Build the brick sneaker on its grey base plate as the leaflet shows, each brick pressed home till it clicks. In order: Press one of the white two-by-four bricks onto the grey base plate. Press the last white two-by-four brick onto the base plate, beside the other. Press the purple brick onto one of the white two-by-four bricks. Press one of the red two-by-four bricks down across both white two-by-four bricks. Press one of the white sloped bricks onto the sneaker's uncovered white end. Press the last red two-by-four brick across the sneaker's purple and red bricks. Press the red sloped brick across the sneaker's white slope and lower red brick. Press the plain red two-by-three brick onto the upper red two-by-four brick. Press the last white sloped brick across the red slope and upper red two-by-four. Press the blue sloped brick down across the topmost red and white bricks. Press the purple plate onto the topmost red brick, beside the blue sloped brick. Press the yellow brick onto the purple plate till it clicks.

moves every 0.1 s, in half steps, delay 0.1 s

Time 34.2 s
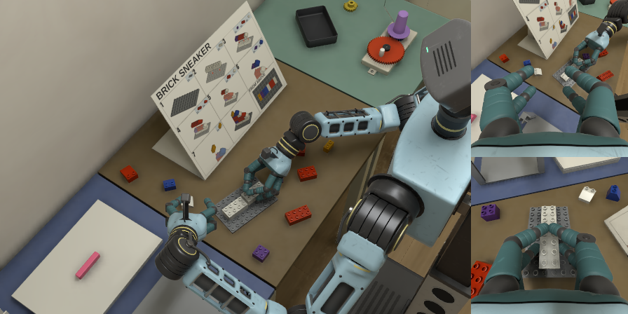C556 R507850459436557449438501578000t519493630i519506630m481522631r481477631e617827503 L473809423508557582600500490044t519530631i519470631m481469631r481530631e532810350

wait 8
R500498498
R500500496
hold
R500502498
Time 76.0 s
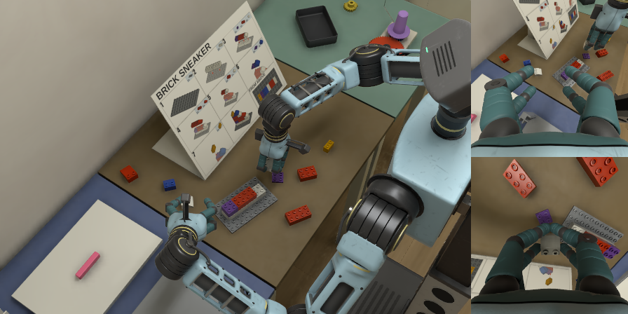C556 R522840473500600500462500407000t519495631i519508631m481523631r481479631e584794517 L473809423508557582600500490044t519530631i519470631m481469631r481530631e532810350

R492500482500452502500
R492500484500452500500
R490500484500452500500
R490500484500450500500
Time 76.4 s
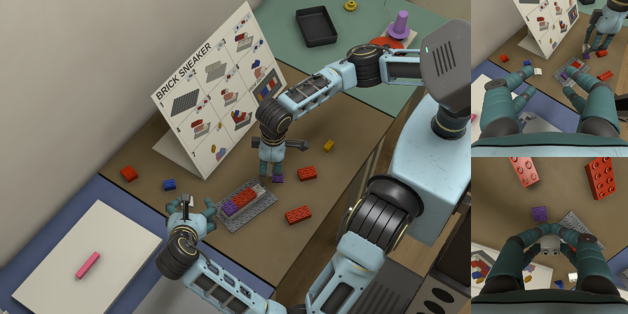C556 R520840470500600500490500401000t519495631i519508631m481523631r481479631e582792515 L473809423508557582600500490044t519530631i519470631m481469631r481530631e532810350

R490502484500450500500e484482486
R490504486500450500500i500497498
R488504486500450502500
R490506488500452502500t500501499
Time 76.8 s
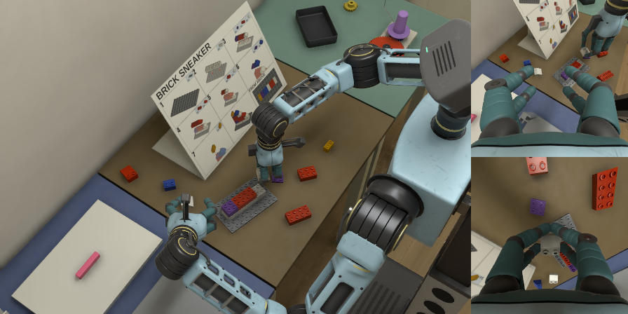C556 R518840468501600500518500402000t519495631i519508631m481523631r481479631e579789513 L473809423508557582600500490044t519530631i519470631m481469631r481530631e532810350

R490506488500452502500
R490508490500452500500
R490510492500454500500
R492510494500458500500
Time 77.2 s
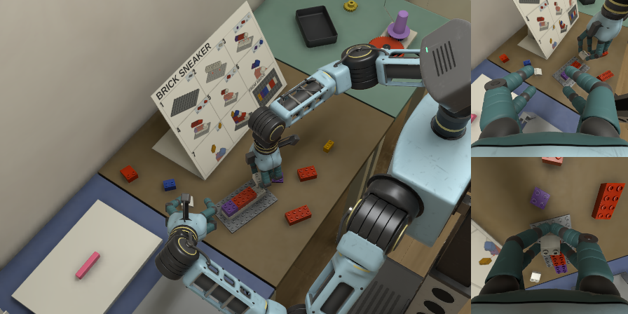C556 R516842466500600500544500410000t519495630i519508630m481523631r481479631e578788511 L473809423508557582600500490044t519530631i519470631m481469631r481530631e532810350

R496508496500470500500
hold
Rt500502499
hold
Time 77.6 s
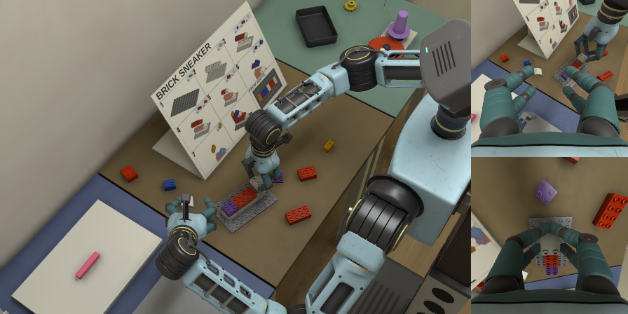C556 R514843465501600500561500421000t519495630i519508630m481523630r481479631e577788509 L473809423508557582600500490044t519530631i519470631m481469631r481530631e532810350

Ri500496499
Rt500502500
R504500500
R504510500498500502500
R504520500t500502499
R502526500
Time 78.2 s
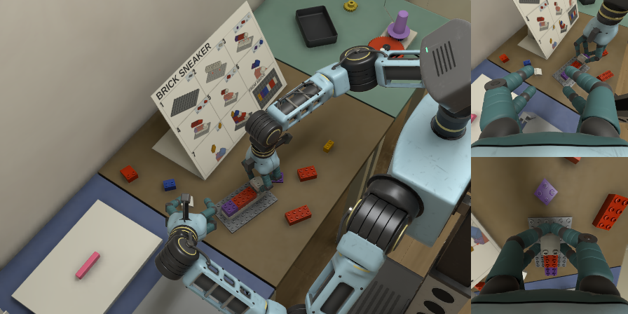C556 R514844465500600500561500421000t519495631i519508630m481523630r481479631e577788509 L473809423508557582600500490044t519530631i519470631m481469631r481530631e532810350

R502526500
R502518500
hold
hold
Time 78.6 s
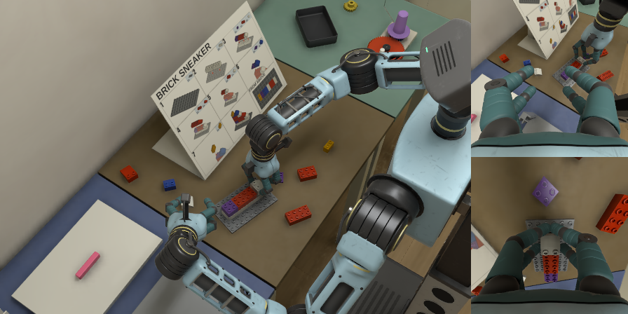C556 R514848465500600500561500421000t519495630i519508630m481523630r481479631e577790509 L473809423508557582600500490044t519530631i519470631m481469631r481530631e532810350

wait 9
R500498498
R500500498i500497499
R500500498
R500502498
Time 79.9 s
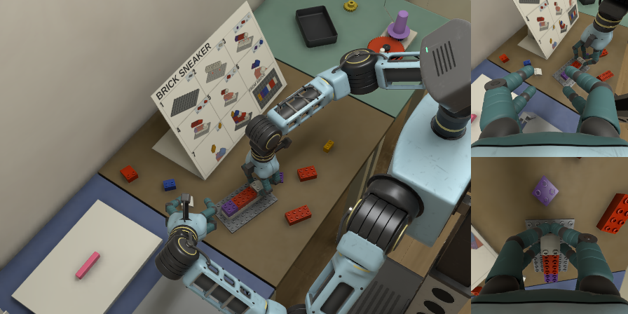C556 R514848465500600500561500421000t519495630i519508630m481523630r481479631e577790509 L473809423508557582600500490044t519530631i519470631m481469631r481530631e532810350

R502502500
R502504500
hold
R502502500
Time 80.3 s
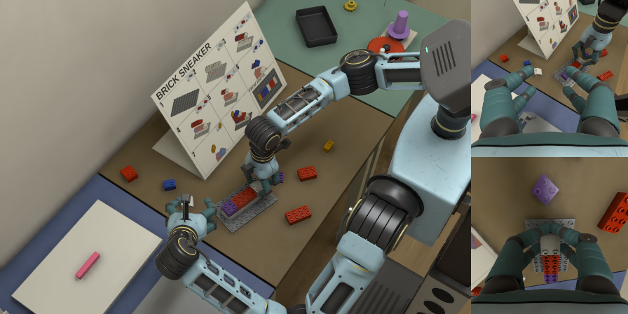C556 R514849464500600500561500421000t519495630i519508631m481523631r481479631e577790508 L473809423508557582600500490044t519530631i519470631m481469631r481530631e532810350

R504502500
R504504500
hold
hold
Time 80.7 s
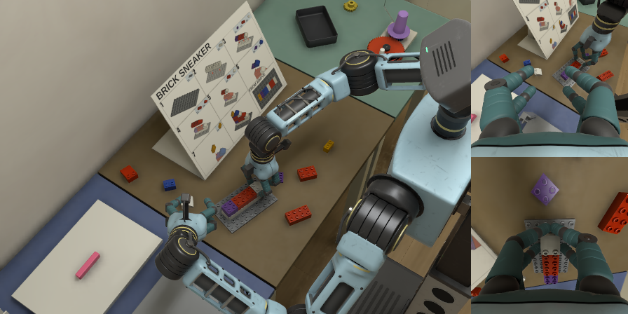C556 R514849464500600500561500421000t519495630i519508631m481523630r481479631e577790508 L473809423508557582600500490044t519530631i519470631m481469631r481530631e532810350

hold
Rt500501500
Rt500494501i500504500m500498500r500501500
Rt500483501i500514501m500502501r500497500
Rt500482500i500519500m500504500r500494500
Rt500483500i500516500m500504500r500494500
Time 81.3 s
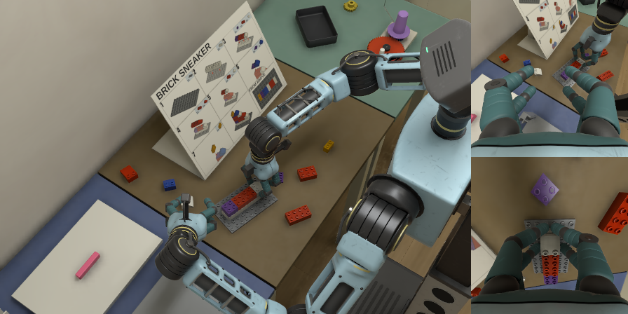C556 R514850464500600499561500421006t519489631i519511631m481524631r481478631e577790508 L473809423508557582600500490044t519530631i519470631m481469631r481530631e532810350

Rt500491500m500503500
R502498500i500504500m500501500r500498500
hold
R502494500
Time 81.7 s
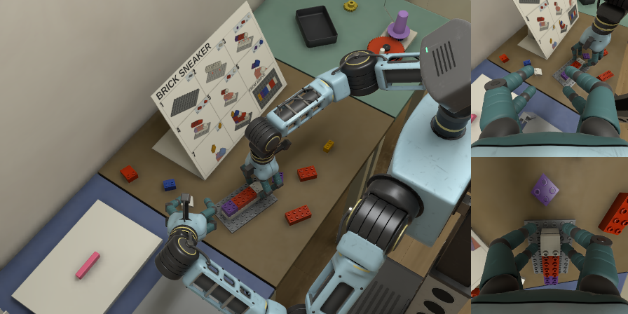C556 R514850464500600500561500421037t519473631i519527631m481527631r481473631e577790508 L473809423508557582600500490044t519530631i519470631m481469631r481530631e532810350

R502482500
R502470500t500509500i500492500m500492500r500508500
R504464500t500513500i500488500m500489500r500512500
R504468498i500488500m500489500r500512500
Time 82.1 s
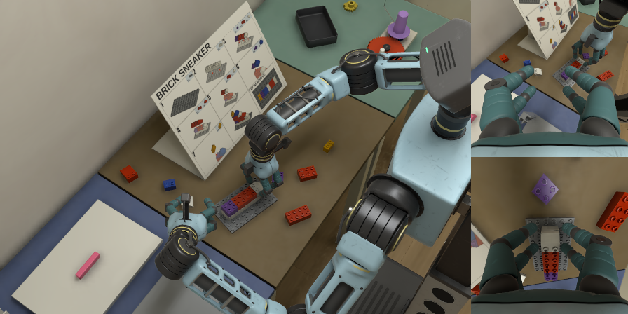C556 R514847464500600500561500421031t519477631i519524631m481524631r481476631e577790508 L473809423508557582600500490044t519530631i519470631m481469631r481530631e532810350

R504478496i500495500m500495500r500505500
R502488496502500498500i500496500m500496500r500504500
Rt500503499i500496499m500497499r500504499
Rt500500499i500498500m500498500r500502500
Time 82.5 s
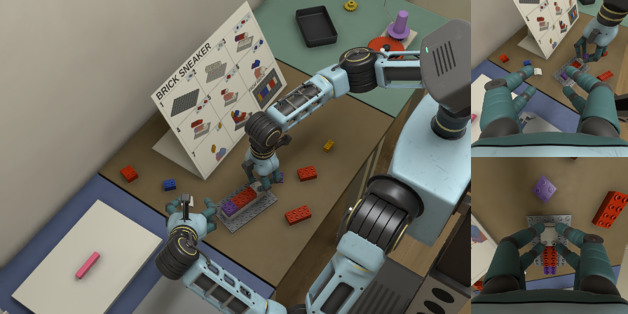C556 R514844464500600500561500421013t519486631i519515631m481516631r481484631e576788508 L473809423508557582600500490044t519530631i519470631m481469631r481530631e532810350

Rm500498500
Rt500500501m500501500
Rt500505499i500494498m500494498r500506498
Rt500500501i500498500m500499500r500502500
Rt500506497i500489496m500489496r500511496
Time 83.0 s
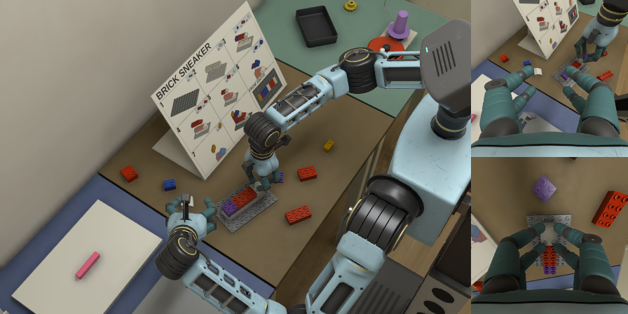C556 R514844464501600500561500421010t519487631i519513631m481514630r481487631e576788508 L473809423508557582600500490044t519530631i519470631m481469631r481530631e532810350

R504502500t500504500i500497501m500498501r500503501
R504510500m500498501
R504518500i500500502m500500502r500501502
R504522502t500503501i500497501m500498501r500503501
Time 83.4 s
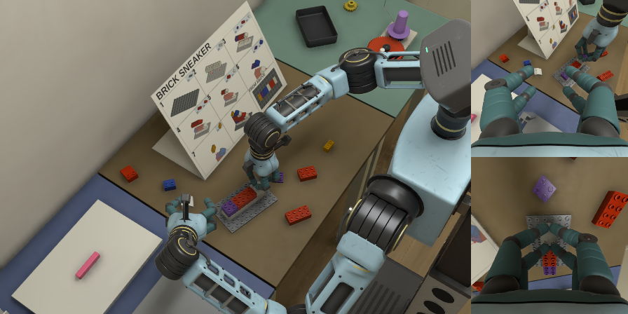C556 R514844463501600500561500421000t519492630i519508630m481509630r481492630e576788508 L473809423508557582600500490044t519530631i519470631m481469631r481530631e532810350

R504524502t500503501m500497501
R506526504t500503500m500496501r500502501
R506532504
R506536506t500504498i500495498m500498499r500502499
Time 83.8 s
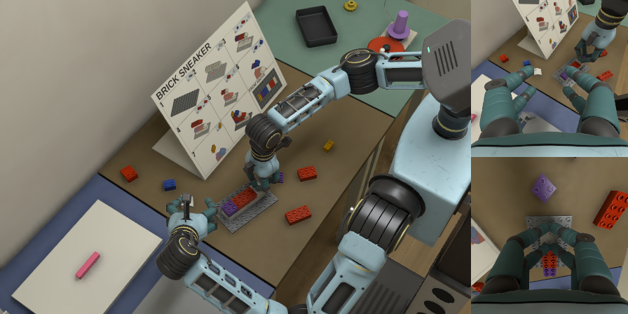C556 R514845463499600500561500421000t519494632i519507632m481508631r481494631e576789508 L474809423508557582600500490044t519530631i519470631m481469631r481530631e532810350

R506538506t500505498i500493497m500496498r500505498
R506538508502500496500
Ri500493497
Rm500499502
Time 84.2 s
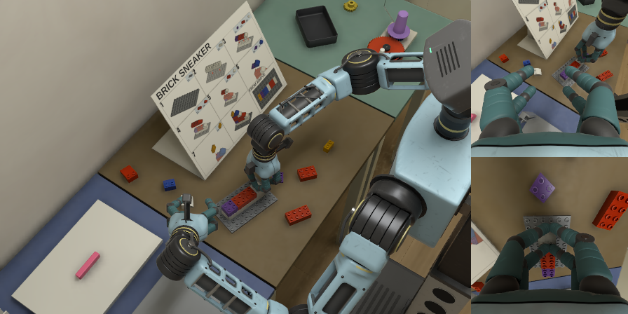C556 R514846463498600499562500421000t519495631i519507632m481505627r481494630e577790509 L474809423508557582600500490044t519530631i519470631m481469631r481530631e532810351

Rm500500502r500503499
Rt500504498r500503500
Rm500501502r500502500
Rt500503498i500494497
Rm500501502r500501500
R504512508504502494500t500499499i500499498m500505503r500497501
R506488508504504494500t500487501i500511500m500516505r500485503
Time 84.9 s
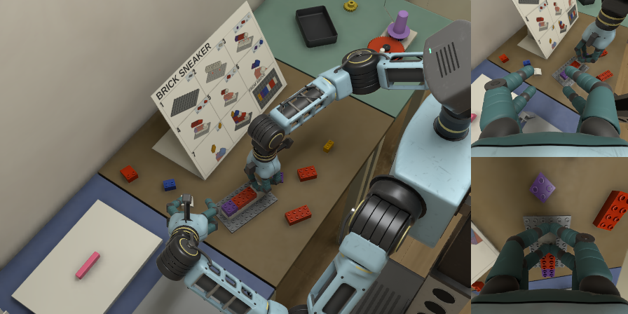C556 R514846463498600498562500421000t519494631i519507631m481506627r481495629e577790509 L474809423508557582600500490044t519530631i519470631m481469631r481530631e532810351

R508476508506516492500t500481500i500522500m500526504r500474503
R512474506506530490500t500477500i500523500m500527503r500472502
R520476502506540490500m500517501r500479501
R524484501506546490500t500492500m500507500r500491500e494492494
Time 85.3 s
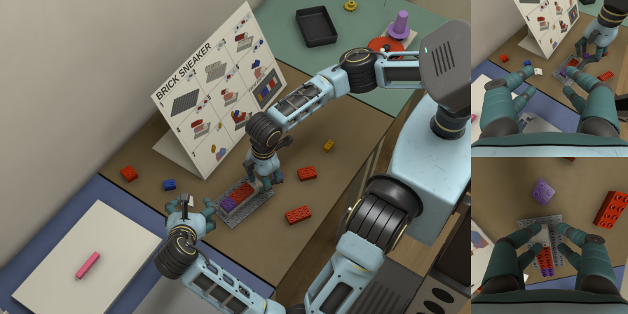C556 R515844465501600500556500417029t519477631i519523632m481525631r481476632e577789509 L473809424508557582599499490044t519530631i519470631m481469631r481530631e532810351

R524488503506548488500i500503500r500498500
R522492506504548488500r500502500
R522492506504548488500m500499500
R524494506502548488500
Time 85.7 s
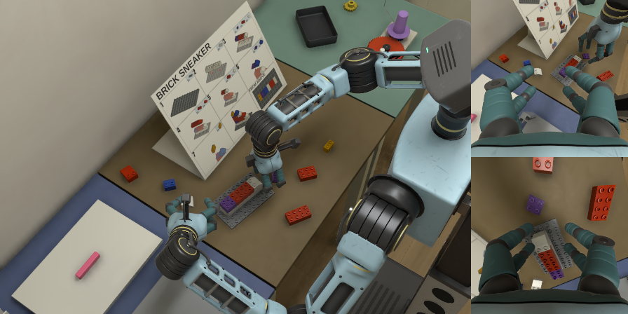C556 R518842465508600502532500405045t519469631i519531631m481532631r481467632e576788508 L473809423508557582600500490044t519530631i519470631m481469631r481530631e532810350

R526494505502548488500
R528494503502548488500t500501500
R528494503500546486500m500499500r500502499
R528494505500546486500
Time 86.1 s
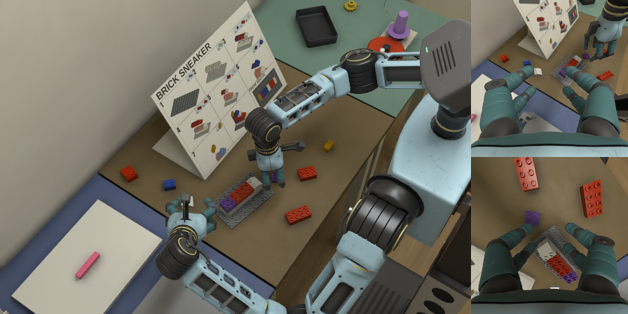C556 R522841466515599500505499400045t519469631i519531631m481531631r481468632e577790509 L473809423508557582600500490044t519530631i519470631m481469631r481530631e532810350

R526496505498548486500m500499500e508502514
R528496505498548486500e508496520
R528496505496548488500e508498522
R528496505496548488500
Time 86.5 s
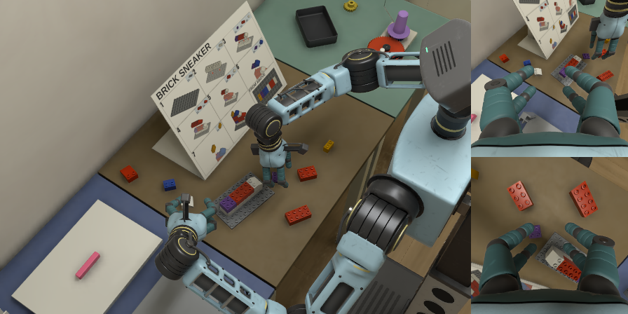C556 R526840466522597494478499403045t519470631i519531631m481531631r481470631e579791511 L473809423508557582600500490044t519530631i519470631m481469631r481530631e532810350

R526496503494546488500
R526498503494548486500
R526496503492548488500
R526498503492548488500
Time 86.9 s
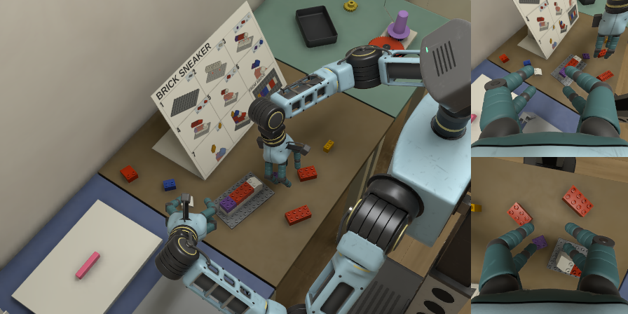C556 R530840466526596485452499412045t519470631i519531631m481531631r481470631e582792515 L473809423508557582600500490044t519530631i519470631m481469631r481530631e532810350

R526498503492546488500
R524498502490546488500
R524498502490546490500
R524498502490546490500
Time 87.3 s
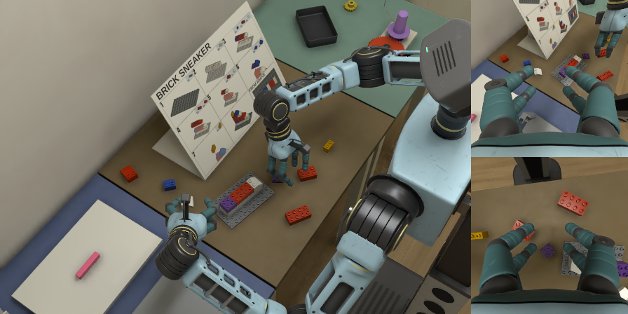C556 R534839467526593473430499428045t519470631i519531631m481531631r481470631e586796518 L473809423508557582600500490044t519530631i519470631m481469631r481530631e532810350

R520498502492536492500
R512500500494522496500
R506500500
hold
